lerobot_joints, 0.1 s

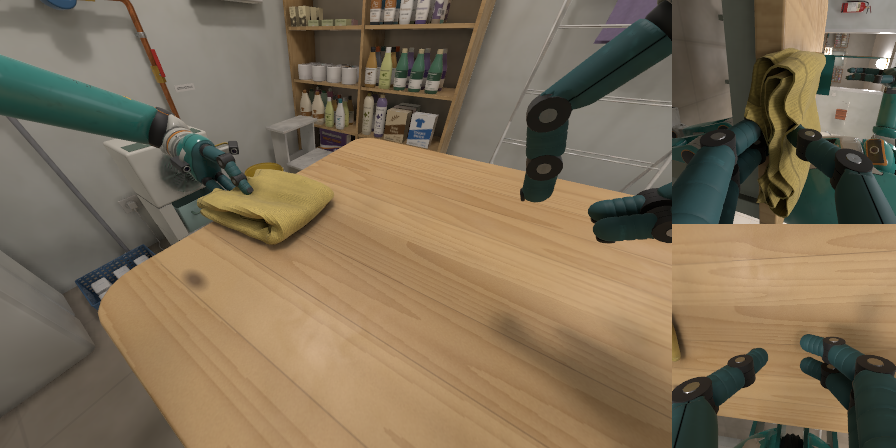R joints 97 47 -77 115 -89 75 -2, 381 -17 124, 1 16 -99, 3 -99 -16, 28, tips 0 -23 145, 12 22 147, -12 22 147. L joints 24 71 -39 67 -25 86 -122, 357 359 8, 0 -96 -27, 0 -27 96, 0, tips 0 9 147, 12 -7 148, -12 -6 148. Torso joints 470. Base. Head 34 40. Camera 178 49 209, 63 43 -64, 57 -82 0
{"right_j1.pos": 97.1, "right_j2.pos": 46.7, "right_j3.pos": -77.3, "right_j4.pos": 115.4, "right_j5.pos": -88.9, "right_j6.pos": 74.9, "right_j7.pos": -2.4, "right_grip.pos": 22, "right_thumb_x.pos": 0.0, "right_thumb_y.pos": -23.0, "right_thumb_z.pos": 145.3, "right_index_x.pos": 11.5, "right_index_y.pos": 22.3, "right_index_z.pos": 146.6, "right_middle_x.pos": -11.5, "right_middle_y.pos": 22.0, "right_middle_z.pos": 146.7, "left_j1.pos": 24.2, "left_j2.pos": 70.9, "left_j3.pos": -39.1, "left_j4.pos": 66.9, "left_j5.pos": -24.5, "left_j6.pos": 86.2, "left_j7.pos": -121.6, "left_grip.pos": 0, "left_thumb_x.pos": 0.0, "left_thumb_y.pos": 9.1, "left_thumb_z.pos": 146.8, "left_index_x.pos": 11.5, "left_index_y.pos": -6.7, "left_index_z.pos": 147.7, "left_middle_x.pos": -11.5, "left_middle_y.pos": -6.2, "left_middle_z.pos": 147.9, "t1.pos": 469.8, "forward.pos": 0.0, "left.pos": 0.0, "turn_left.pos": 0.0, "pan.pos": 34.5, "tilt.pos": 40.1}

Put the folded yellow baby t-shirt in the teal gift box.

{"right_j1.pos": 97.0, "right_j2.pos": 46.8, "right_j3.pos": -77.3, "right_j4.pos": 115.5, "right_j5.pos": -88.9, "right_j6.pos": 74.8, "right_j7.pos": -2.4, "right_grip.pos": 22, "right_thumb_x.pos": 0.0, "right_thumb_y.pos": -22.8, "right_thumb_z.pos": 145.2, "right_index_x.pos": 11.5, "right_index_y.pos": 22.0, "right_index_z.pos": 146.2, "right_middle_x.pos": -11.5, "right_middle_y.pos": 21.9, "right_middle_z.pos": 146.8, "left_j1.pos": 24.0, "left_j2.pos": 71.0, "left_j3.pos": -39.0, "left_j4.pos": 67.6, "left_j5.pos": -24.3, "left_j6.pos": 85.9, "left_j7.pos": -121.5, "left_grip.pos": 0, "left_thumb_x.pos": 0.0, "left_thumb_y.pos": -6.3, "left_thumb_z.pos": 139.9, "left_index_x.pos": 11.5, "left_index_y.pos": 5.7, "left_index_z.pos": 142.2, "left_middle_x.pos": -11.5, "left_middle_y.pos": 6.6, "left_middle_z.pos": 142.1, "t1.pos": 469.7, "forward.pos": 0.0, "left.pos": 0.0, "turn_left.pos": 0.0, "pan.pos": 34.5, "tilt.pos": 40.1}
